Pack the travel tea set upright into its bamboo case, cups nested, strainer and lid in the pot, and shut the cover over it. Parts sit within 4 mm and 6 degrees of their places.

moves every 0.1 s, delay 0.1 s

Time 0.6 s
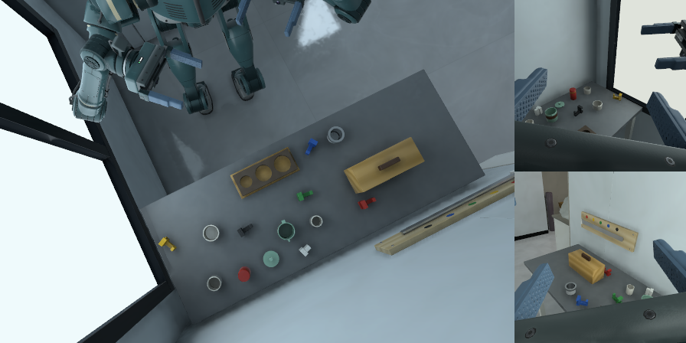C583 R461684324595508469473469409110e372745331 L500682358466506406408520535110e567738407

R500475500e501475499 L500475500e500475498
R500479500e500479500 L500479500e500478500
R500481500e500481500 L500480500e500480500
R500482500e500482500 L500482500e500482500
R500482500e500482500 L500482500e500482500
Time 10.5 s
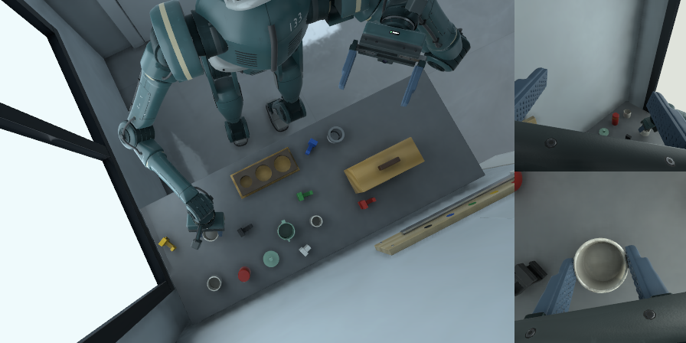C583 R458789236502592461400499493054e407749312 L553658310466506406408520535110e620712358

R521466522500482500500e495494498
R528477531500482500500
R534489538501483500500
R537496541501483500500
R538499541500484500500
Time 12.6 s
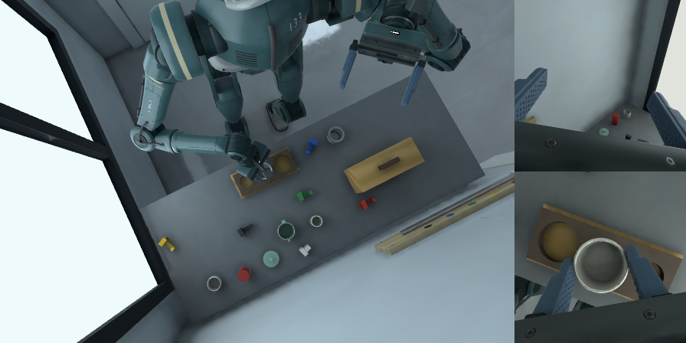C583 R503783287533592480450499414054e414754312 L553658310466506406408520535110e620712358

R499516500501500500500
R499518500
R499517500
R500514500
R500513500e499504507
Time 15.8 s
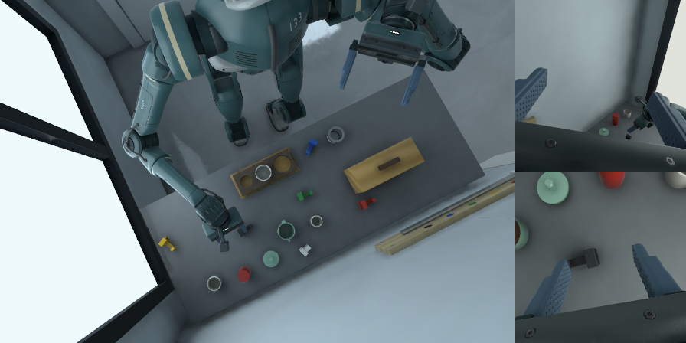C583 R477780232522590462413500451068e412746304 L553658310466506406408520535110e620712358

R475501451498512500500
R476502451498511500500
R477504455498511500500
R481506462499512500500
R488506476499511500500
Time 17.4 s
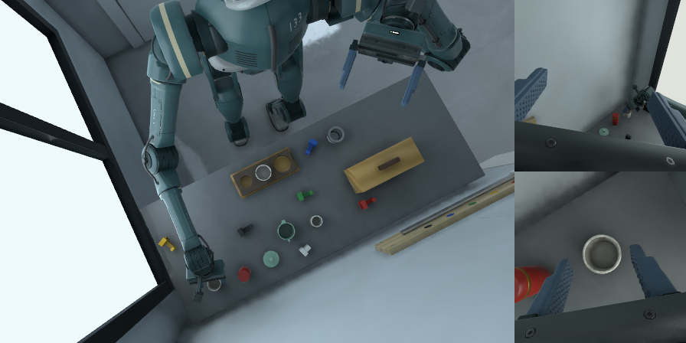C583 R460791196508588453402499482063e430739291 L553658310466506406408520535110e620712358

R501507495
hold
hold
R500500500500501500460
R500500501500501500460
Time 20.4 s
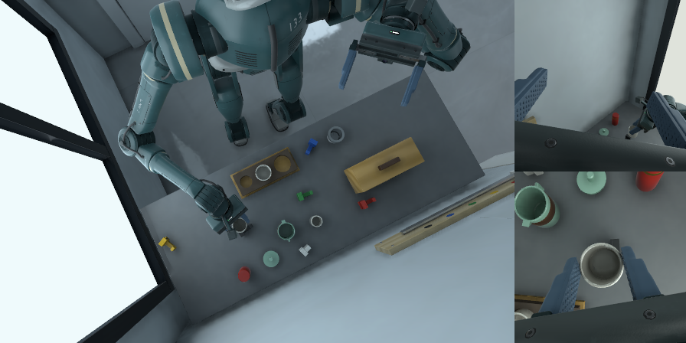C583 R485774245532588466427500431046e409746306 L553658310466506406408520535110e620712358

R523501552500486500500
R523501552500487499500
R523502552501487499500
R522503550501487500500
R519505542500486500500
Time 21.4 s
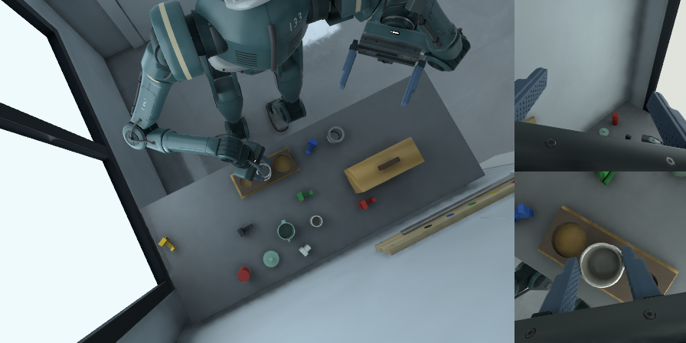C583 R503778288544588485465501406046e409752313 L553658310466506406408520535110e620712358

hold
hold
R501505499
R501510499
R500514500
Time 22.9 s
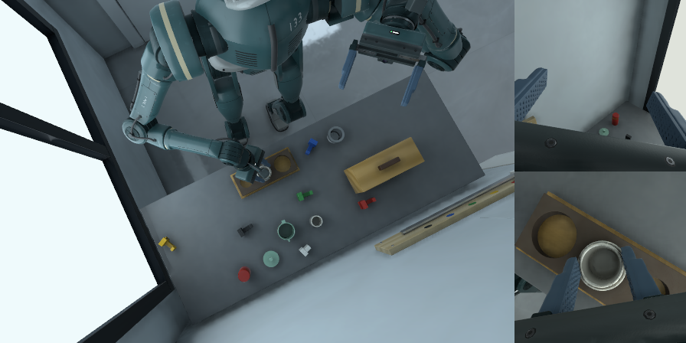C583 R503792287545588484466500406046e408754318 L553658310466506406408520535110e620712358

hold
hold
hold
hold
hold
R500493500500501500500
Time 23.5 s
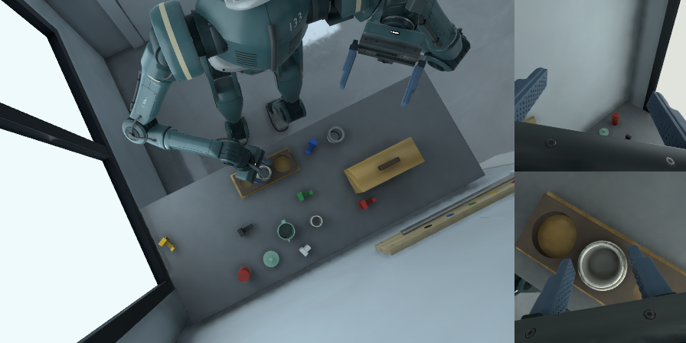C583 R503792287545588484466500406059e408754318 L553658310466506406408520535110e620712358

R501485498500502500500
R510478490501507501500
R521476480501512501500
R532482471501513502500
R537492466501513502500
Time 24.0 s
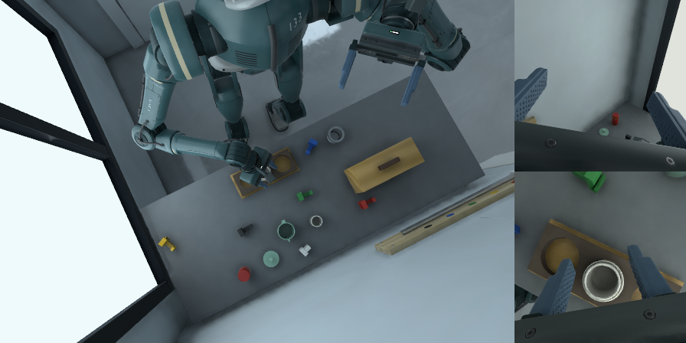C583 R509783282542589480455501411059e415755313 L553658310466506406408520535110e620712358

R540498463501513502500
R539500463501514501500
R540500463501514501500
R540500464500514501500e548485481
R539500465500513501500e543476477
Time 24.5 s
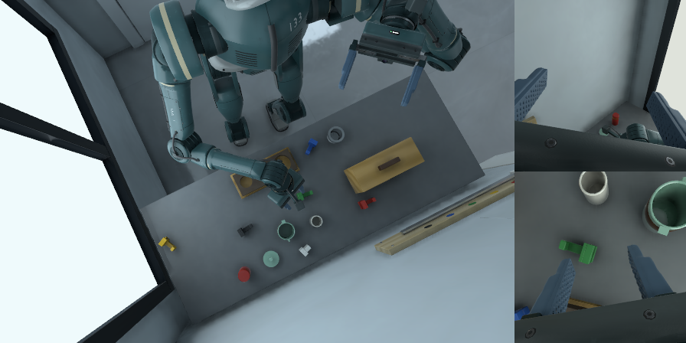C583 R530782263533591473435501424059e442755303 L553658310466506406408520535110e620712358

R535500467500511501500e538473479
R526500475500508501500e528476484
R516500485500505500500e517482489
R507501492500503500500e507490494
R502501497
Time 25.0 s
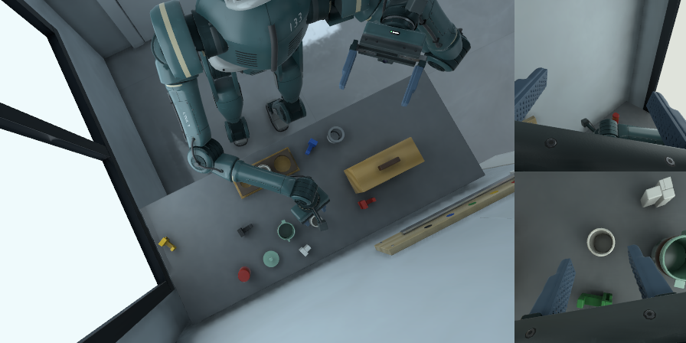C583 R544782250526591469424500435059e460743294 L553658310466506406408520535110e620712358

hold
hold
R501506498
R503512495500500499496
R506521492
R508525491
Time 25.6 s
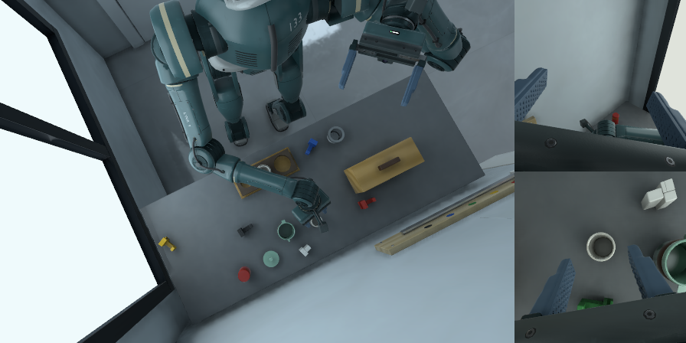C583 R545784249526591469423500436059e461743294 L553658310466506406408520535110e620712358

R507523492
R505516494
R502508497e502497499
hold
hold
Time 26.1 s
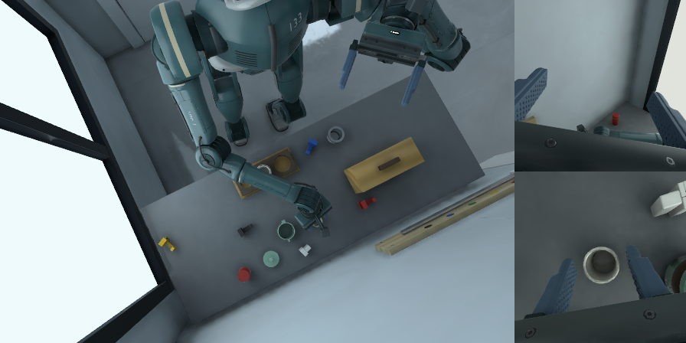C583 R547794246526591469424500435055e466743295 L553658310466506406408520535110e620712358

R500500500500500500460
R500500500500500500460
R500500500500500500460
R500500500500500500462
hold
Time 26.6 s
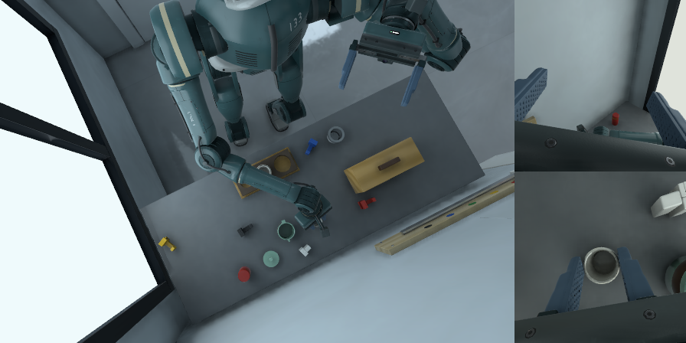C583 R547794245527591468424500436038e465742295 L553658310466506406408520535110e620712358

hold
R500494500
R500485500
R498472501500501500500
R495462504500502500500
R489457511500503500500
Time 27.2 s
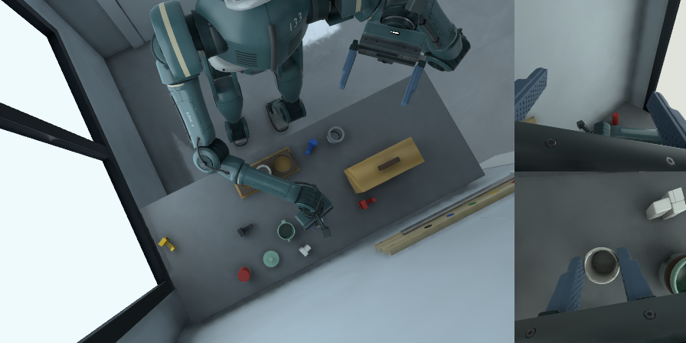C583 R547786246526591468423500436037e464741294 L553658310466506406408520535110e620712358

R481460518500503500500
R472473525500503500500
R466486531501503500500
R463495534501503501500
R462499535501503501500
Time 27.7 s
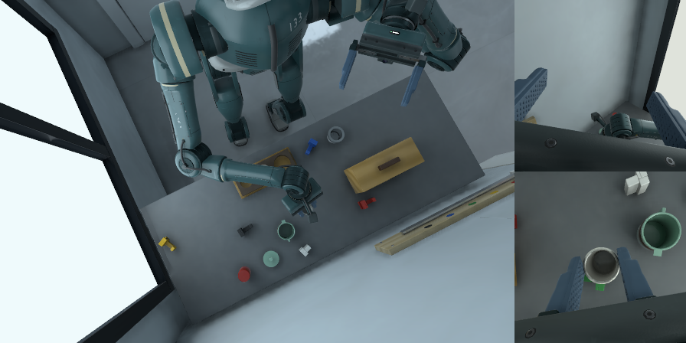C583 R534771257525591467420500440037e452741291 L553658310466506406408520535110e620712358

R462501536500503500500e462506505
R461502536500504500500e461503506
R461502536501504501500e463502507
R462502536501503501500e463496505
R464505534501503500500e465495507
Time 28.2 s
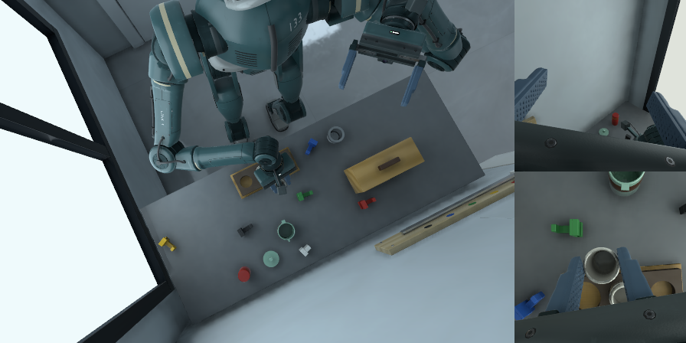C583 R514770276523591465416500445037e433744294 L553658310466506406408520535110e620712358

R468508530501504500500e469499510
R479511520
R490512509501502500500
R497509503
hold
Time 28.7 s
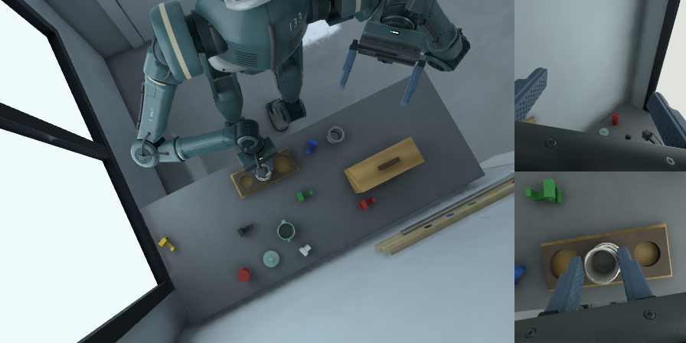C583 R502775286521591465414500449037e419744298 L553658310466506406408520535110e620712358

hold
hold
R501506499499500501500
R501511499
R501515499
R500515499
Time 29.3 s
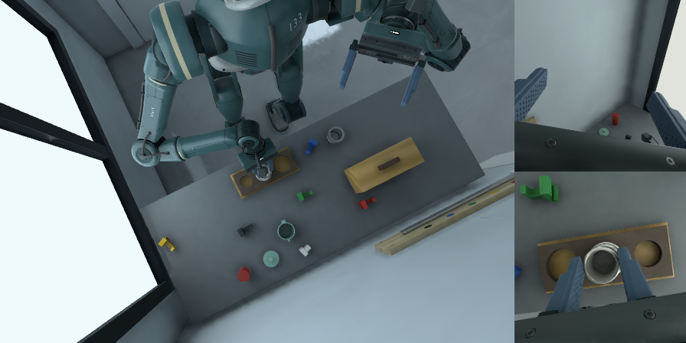C583 R503778286520591464414499450037e419745299 L553658310466506406408520535110e620712358

R500519500
R500521500
R500519500
R499515500
R500509501
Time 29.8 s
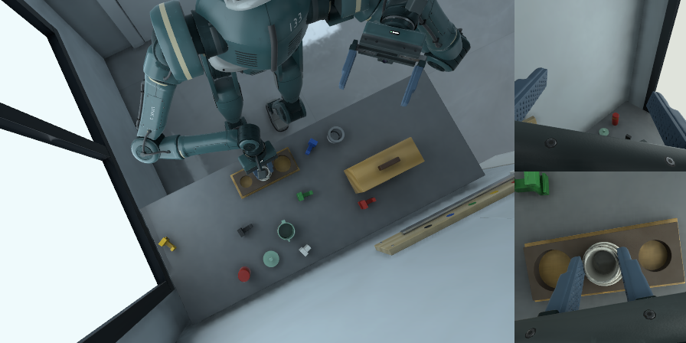C583 R503787286520591464414499450037e418747302 L553658310466506406408520535110e620712358

hold
hold
R500501500500500500514
hold
R500500500
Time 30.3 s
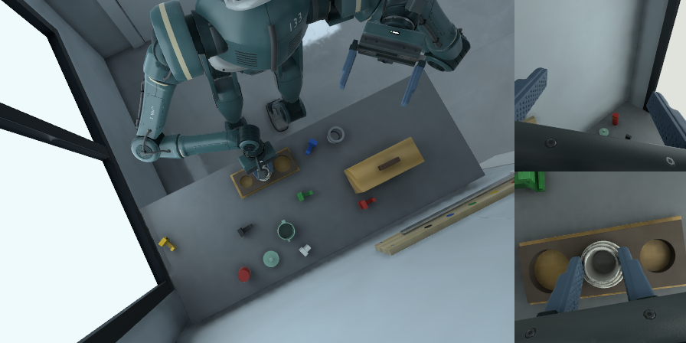C583 R503789286520591464414499449043e417748303 L553658310466506406408520535110e620712358

hold
hold
hold
R500494500500501500500
R501488498500502500503
R504483490500506500500
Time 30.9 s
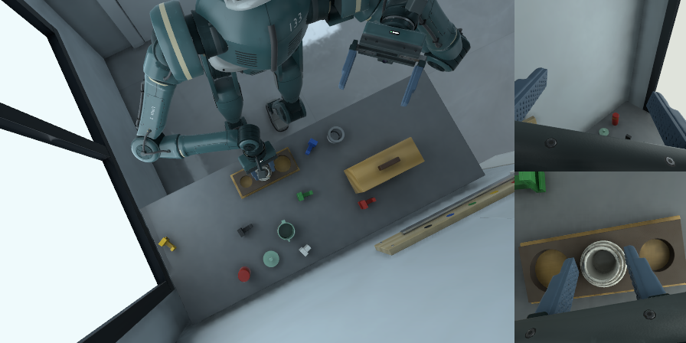C583 R503788286520591464413499450051e417748303 L553658310466506406408520535110e620712358

R508482481500511500509
R512487470500514500500
R516493461500515500517e526489481
R518498456500515500500e528484479
R519499455500516500508e529481479
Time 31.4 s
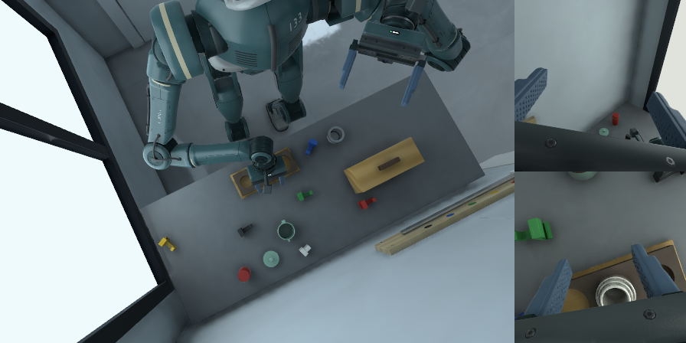C583 R508782272512591460405499470068e427746297 L553657310466506406408520535110e620712358

R519500456500516500500e532486484
R519499455500516500504e534490488
R518500458500515500500e532490491
R516500462500512500500e530484489
R512500472500509500500e522485492
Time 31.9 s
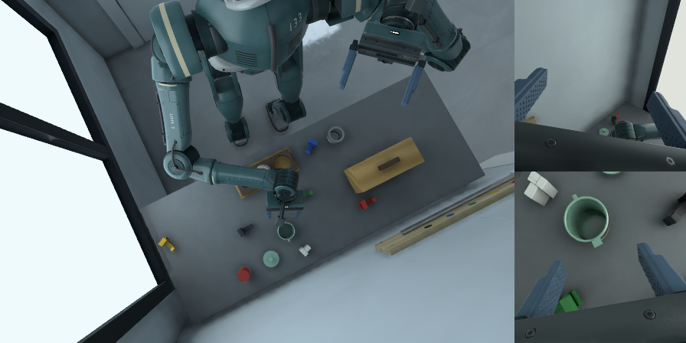C583 R518782249499591459400498498078e444739289 L553658310466506406408520535110e620712358

R507500483500506499500
R503500493
R501500497
hold
hold
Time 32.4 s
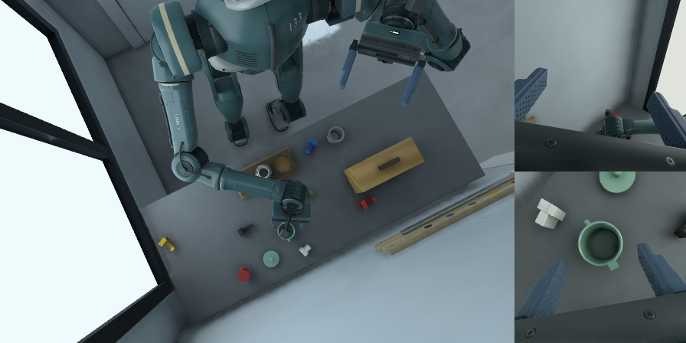C583 R521782243497591460400499505078e451734287 L553658310466506406408520535110e620712358

R500507497499500500497
R499514494
R499522491500500501496
R499524489
R499522490
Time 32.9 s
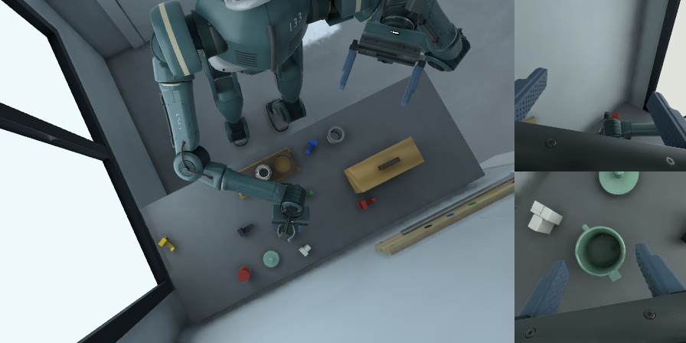C583 R521788240496591459400498505074e452736288 L553658310466506406408520535110e620712358

R499517492
R500510496
hold
hold
R500499500499500500460
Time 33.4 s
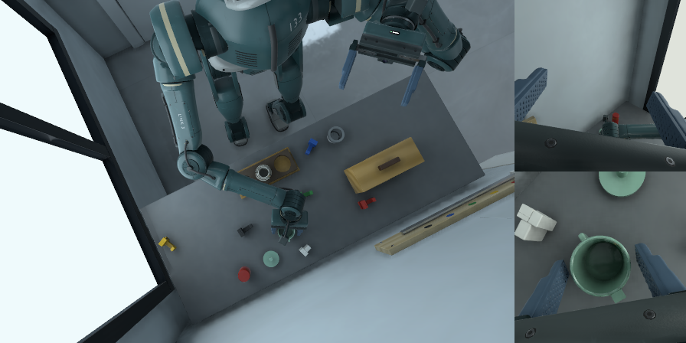C583 R521795237496591459400498505074e454737289 L553658310466506406408520535110e620712358

R500499500499500500460
R500500500500500500460
R500500500500500500460
R500500500500500500490
R500500500500500500490
R500500500500500500490
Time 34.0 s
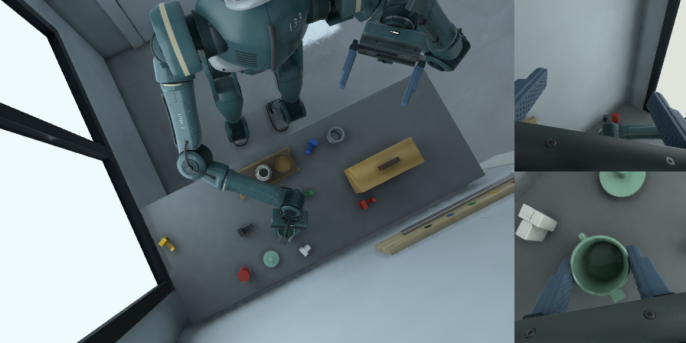C583 R521794237496591458400498505057e454737289 L553658310466506406408520535110e620712358

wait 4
R500494500500499500500
R500485500500496500500
R501470502500487500500
R502460506500479500500
R502459514501474500500
R502465523501471500500
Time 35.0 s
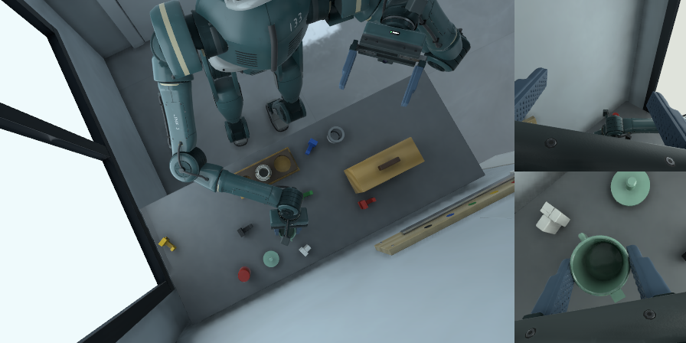C583 R521784238504591458401499488057e448733286 L553658310466506406408520535110e620712358

R501476532500470500500
R500487540500470500500
R499495549500471500500
R498499553501471500500
R499501552501471500500
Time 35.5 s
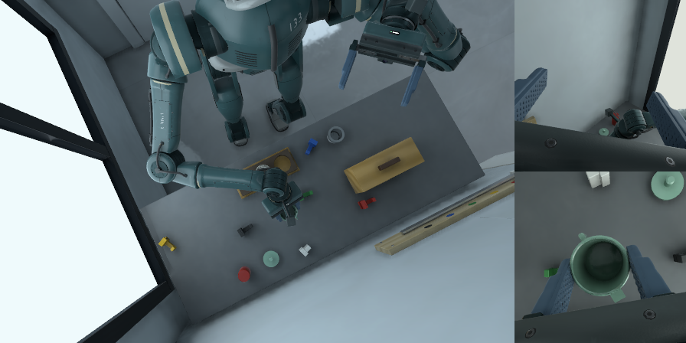C583 R521772256524591466420499439057e434730285 L553658310466506406408520535110e620712358

R499501550501470500500
R499501549500470500500
R498502548500470500500
R498506545501470500500
R498511539501470500500
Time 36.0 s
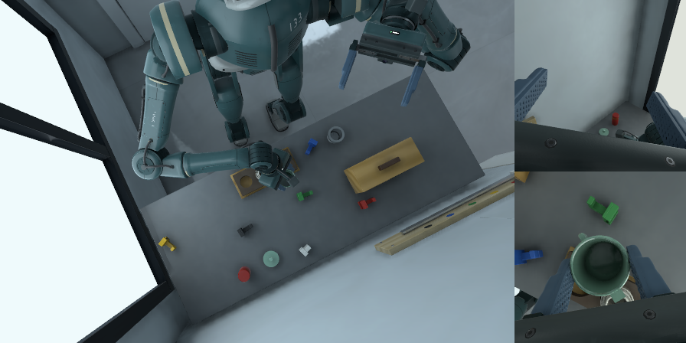C583 R520772282538591484463499407057e425731288 L553658310466506406408520535110e620712358

R498517528500472500500
R499520518500474500500
R499518509500482500500
R499514503500490500500
R500508501
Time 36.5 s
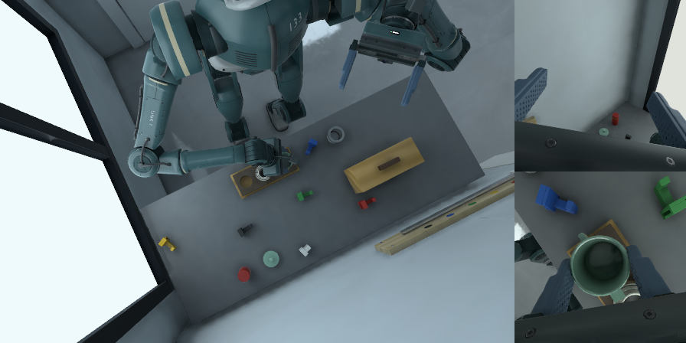C583 R519780296542591504509500400057e422732290 L553658310466506406408520535110e620712358

R500503500500499500500
hold
hold
R501505499
R501511499500499500500
R501515500
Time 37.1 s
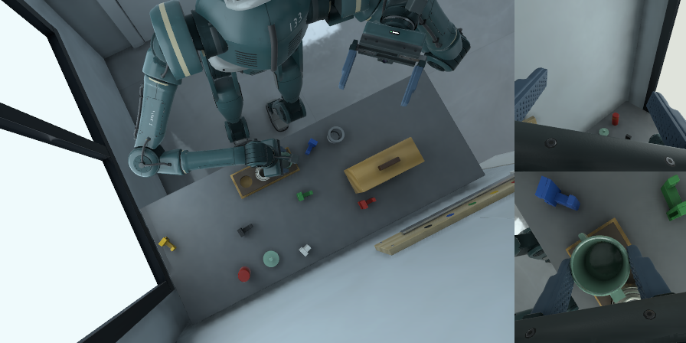C583 R519783296542591505513500401057e422733290 L553658310466506406408520535110e620712358

R500515501
R500514501
R500513500500500499500
R500508500
hold
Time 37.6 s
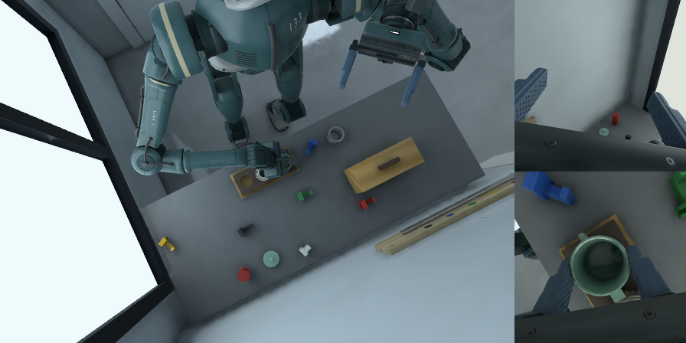C583 R519791296542591506514500401057e422736292 L553658310466506406408520535110e620712358

hold
R500500500500500500513
hold
hold
hold
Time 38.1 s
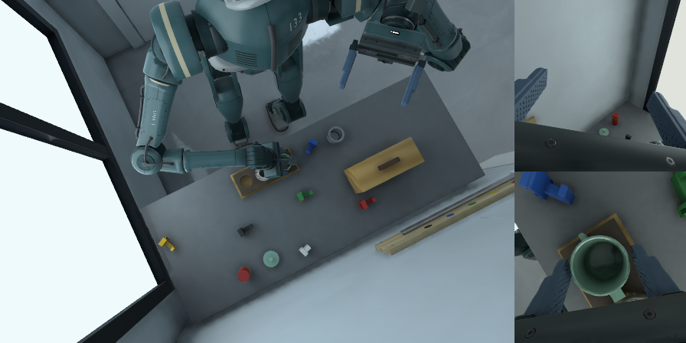C583 R519792296542590506514500401070e422736292 L553658310466506406408520535110e620712358

hold
hold
R500492500
R501483500500501500500
R505469502500503500500
R511461507500505501503e514487488
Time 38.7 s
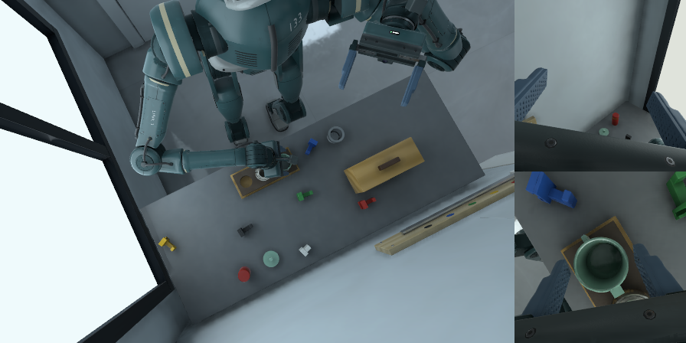C583 R520787296542591506512500401070e422735291 L553658310466506406408520535110e620712358

R525467515500507501500
R538480522500508501503
R546491528500508501500
R547497529500507500500
R547500529500507500500
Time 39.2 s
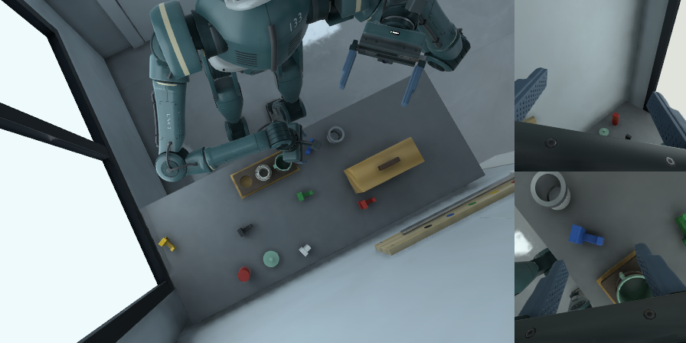C583 R537775306541591500500500400075e439734287 L553658310466506406408520535110e620712358

R547501529500508501504
R545505528500508501500
R540510525500507500500
R526513516500506500500
R512514507500505500500
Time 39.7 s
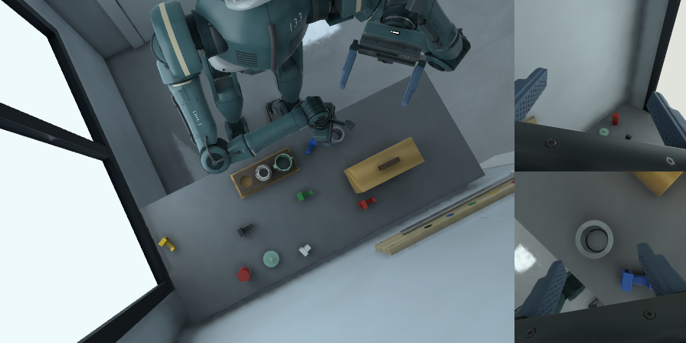C583 R559778321539592495486500401079e468739293 L553658310466506406408520535110e620712358

R503510501
hold
hold
hold
R502506500
R505513499500500500495
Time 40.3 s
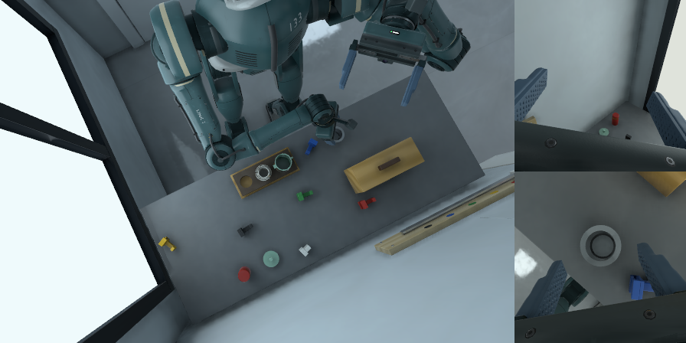C583 R561781322539592493483500401079e471741296 L553658310466506406408520535110e620712358

R509522499
R512526498
R510523499
R507516499500500499500
R503508499
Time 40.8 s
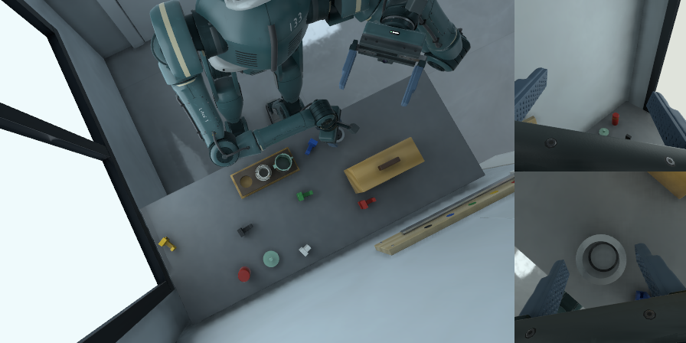C583 R565791321539592493483500401074e473744299 L553658310466506406408520535110e620712358

R501503500
hold
R500500500500500500460
R500500500500500500460
R500500500500500500460
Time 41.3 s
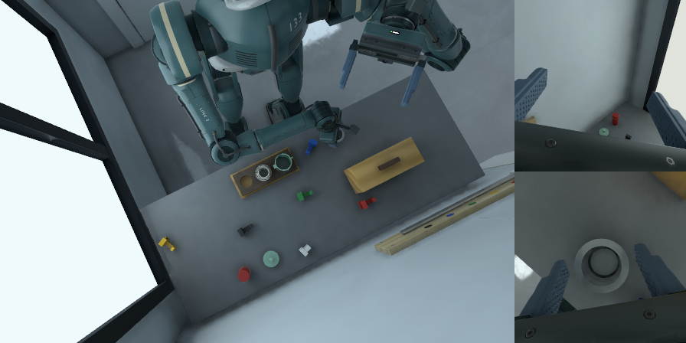C583 R566794321540592493483500401068e473744300 L553658310466506406408520535110e620712358

R500500500500500500460
R500500500500500500460
R500500500500500500490
R500500500500500500490
R500500500500500500490
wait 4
R500493500500501500500
R499483499500503500500
R498469499500506500500
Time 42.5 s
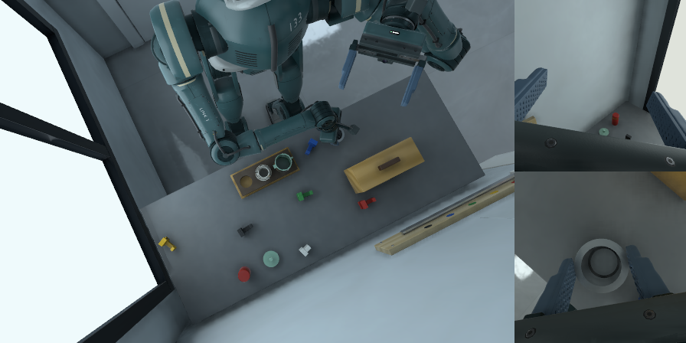C583 R566793321540592493483500402056e473744300 L553658310466506406408520535110e620712358

R496458497500509500500
R489452493500513500500
R481455488500516501500
R470468482500517501500
R461482478500517500500
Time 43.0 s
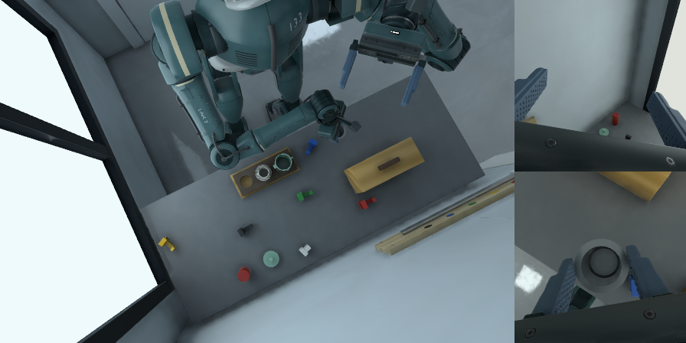C583 R562772318538592486464500407056e474738296 L553658310466506406408520535110e620712358

R454494475500517500500
R453499475500516500500
R455501476500517501500e462495488
R458501477500518501500e465488487
R458502477500518501500e463482486
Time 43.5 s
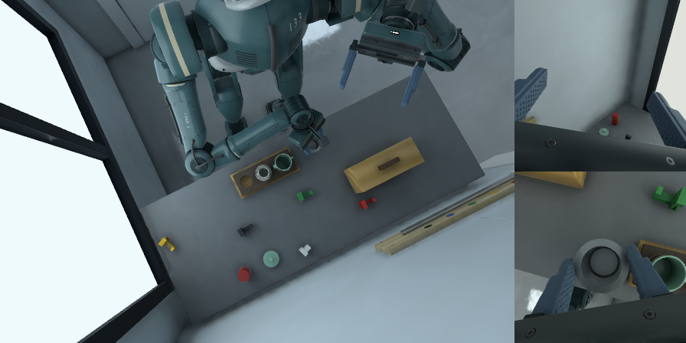C583 R539767306532591475438500421056e456738290 L553658310466506406408520535110e620712358

R457503478500518500500e462487492
R464505481500517500500e470495498
R475508487500516501500e480498499
R487510493500511501500e492496499
R495510497500506500500e498496499
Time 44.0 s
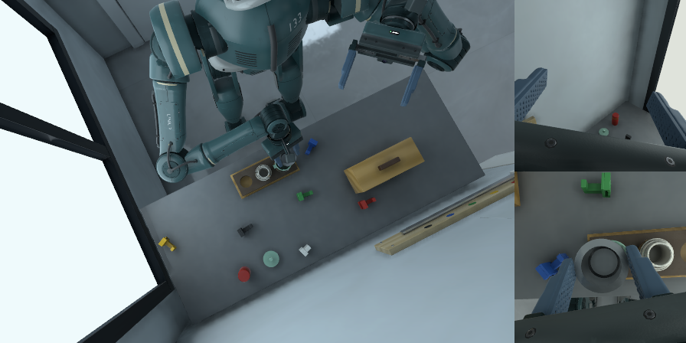C583 R520769295522592466417500445056e440733286 L553658310466506406408520535110e620712358

R499506499500503500500e500498499
hold
hold
hold
R501506501
R501512501
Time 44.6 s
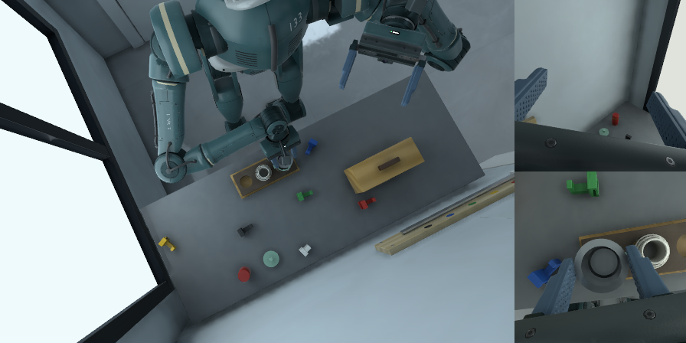C583 R519772295520592465413499450056e440732286 L553658310466506406408520535110e620712358

R501515500
R500515500
R500518500
R500521500
R500521500
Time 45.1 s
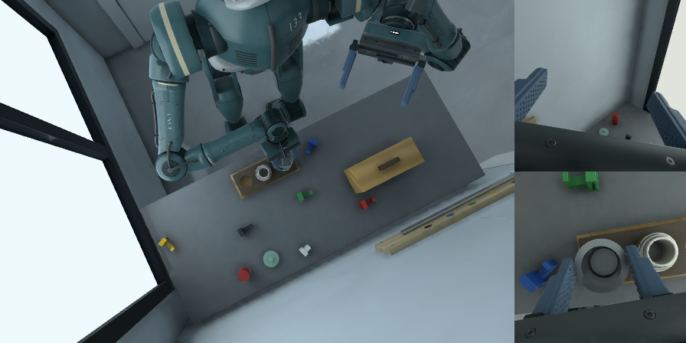C583 R519779295520592465413499450056e439735287 L553658310466506406408520535110e620712358

R500516500
R500509500
hold
hold
R500500500500500500513
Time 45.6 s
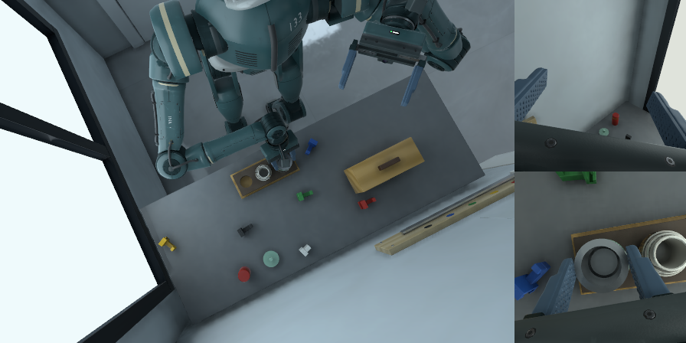C583 R519786295520592465414499450056e438738289 L553658310466506406408520535110e620712358

hold
hold
hold
hold
hold
R500493500
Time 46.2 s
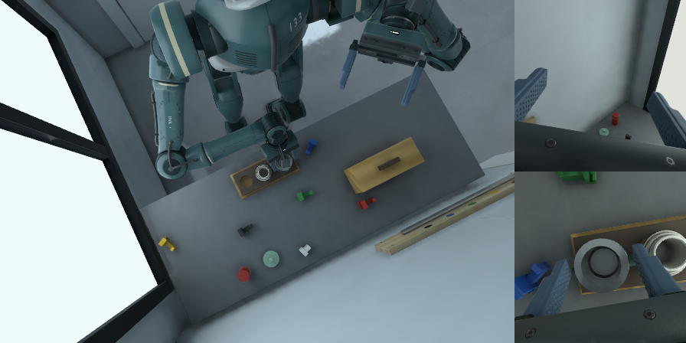C583 R519786295520592465413499450069e438738289 L553658310466506406408520535110e620712358

R499486497500500500496
R497481482499502500500
R494482466499503500497
R492487453500504500500
R491494448500503500495
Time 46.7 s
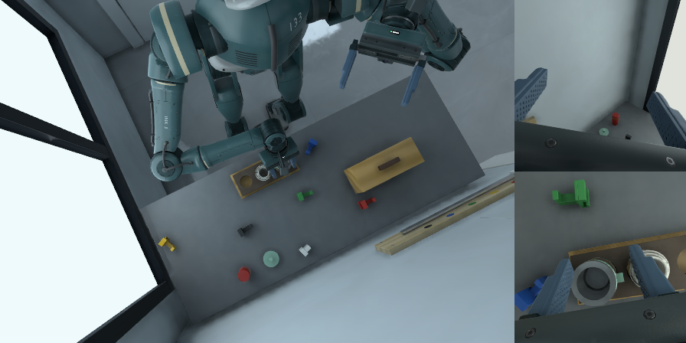C583 R518779285519591464412499452062e436734287 L553658310466506406408520535110e620712358

R491498445500503500500
R491499445500503500496
R490499445499503499500e492488496
R490500446499503499496e496489496
R491500445499503500500
